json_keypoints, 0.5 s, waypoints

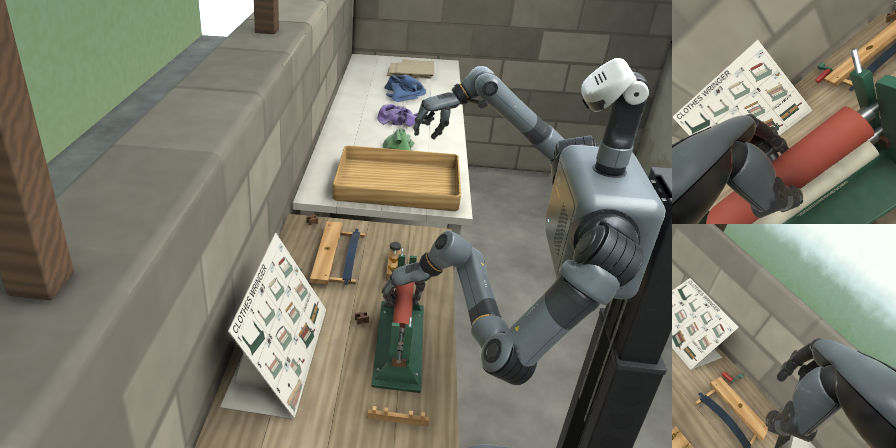R 446 -486 475, 29 7 -96, 93 24 29, 25, tips 17 18 123, 26 75 125, 6 44 75, -13 40 67. L 459 -67 164, 0 0 -100, -100 0 0, 41, tips 17 -17 124, 26 -75 125, 6 -75 125, -15 -75 121. Base. Camera 455 1258 1225, 12 -84 -53, -99 -16 2
{"right": {"points": [411.5, -494.6, 589.7, 424.9, -491.5, 468.3, 466.6, -480.9, 481.6], "thumb": [17.0, 17.8, 123.3], "index": [26.1, 74.9, 124.8], "middle": [5.6, 43.8, 74.5], "ring": [-13.1, 40.4, 66.5]}, "left": {"points": [458.5, -66.7, 284.4, 428.4, -67.0, 164.3, 489.7, -67.0, 164.5], "thumb": [17.3, -16.8, 123.7], "index": [26.1, -74.7, 124.9], "middle": [5.6, -74.7, 125.1], "ring": [-15.1, -74.6, 120.6]}, "base": [0.0, 0.0, 0.000]}

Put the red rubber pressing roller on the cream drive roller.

{"right": {"points": [410.7, -494.2, 590.1, 424.2, -491.1, 468.8, 465.8, -480.5, 482.1], "thumb": [17.1, 18.0, 123.3], "index": [26.2, 75.5, 124.8], "middle": [5.6, 43.7, 74.2], "ring": [-13.3, 40.3, 66.0]}, "left": {"points": [458.3, -65.3, 276.7, 435.1, -66.6, 156.7, 481.7, -66.7, 156.7], "thumb": [19.3, -55.8, 110.7], "index": [25.0, -53.6, 119.7], "middle": [5.6, -59.9, 121.0], "ring": [-15.1, -68.7, 119.1]}}
